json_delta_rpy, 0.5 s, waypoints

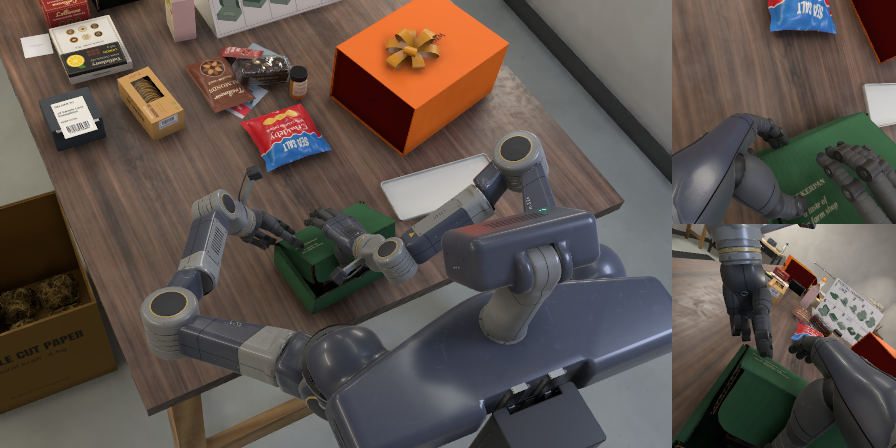R 480 42 103, 27 13 -95, 94 17 29, 96, tips 15 -22 117, 21 116 118, 4 116 119, -12 117 116, -28 114 95. L 536 94 93, -49 -73 -48, -75 6 66, 69, tips 15 -5 125, 23 -88 126, 7 -91 125, -10 -40 66, -21 -39 60. Base. Camera -299 502 1496, 49 -30 -82, -39 -91 10

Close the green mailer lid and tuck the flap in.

{"right": {"position": {"x": -2.6, "y": -1.1, "z": -4.0}, "rotation": {"roll": 0.1, "pitch": 0.0, "yaw": -0.1}, "thumb": {"thumb_x": -0.3, "thumb_y": 0.2, "thumb_z": 0.2}, "index": {"index_x": -0.1, "index_y": 0.0, "index_z": 0.0}, "middle": {"middle_x": 0.1, "middle_y": -0.2, "middle_z": 0.0}, "ring": {"ring_x": 0.1, "ring_y": 0.1, "ring_z": -0.3}, "little": {"little_x": 0.5, "little_y": -0.4, "little_z": 0.1}}, "left": {"position": {"x": -8.9, "y": -0.5, "z": -6.0}, "rotation": {"roll": -1.4, "pitch": -11.7, "yaw": 1.1}, "grip": 0.63, "thumb": {"thumb_x": 0.4, "thumb_y": -7.0, "thumb_z": 0.0}, "index": {"index_x": 0.0, "index_y": 3.0, "index_z": 0.0}, "middle": {"middle_x": -0.4, "middle_y": 3.4, "middle_z": 0.2}, "ring": {"ring_x": 0.0, "ring_y": 0.0, "ring_z": -2.0}, "little": {"little_x": 0.0, "little_y": 0.0, "little_z": -2.0}}, "base": {"forward": 0.3, "left": -0.3, "turn_left": 0.0}}
